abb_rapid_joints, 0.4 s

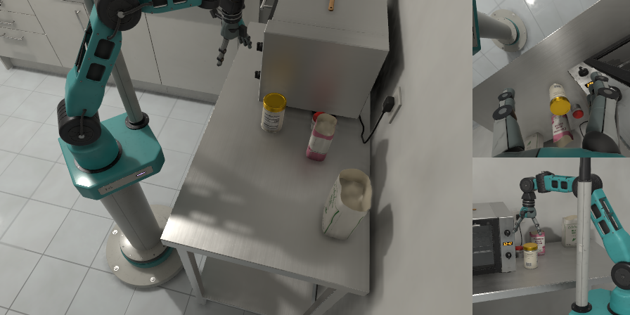R joints -81 27 73 -17 77 -10, 66 520 1162, -6 5 -100, -29 95 7, 106, tips 0 -64 122, 19 62 123, 0 62 123, -19 62 123. Camera 837 69 1795, -51 31 -81, 51 86 1
MoveAbsJ [-80.8,27.2,72.9,-16.8,76.8,-9.9], vmax, fine, tool0;
g_MoveTo 105.9;
Set_thumb [0.0,-63.8,121.9];
Set_index [19.3,62.4,123.3];
Set_middle [0.0,62.4,123.3];
Set_ring [-19.3,62.4,123.3];

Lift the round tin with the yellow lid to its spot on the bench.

MoveAbsJ [-76.6,28.7,77.0,-0.1,69.3,-40.5], vmax, fine, tool0;
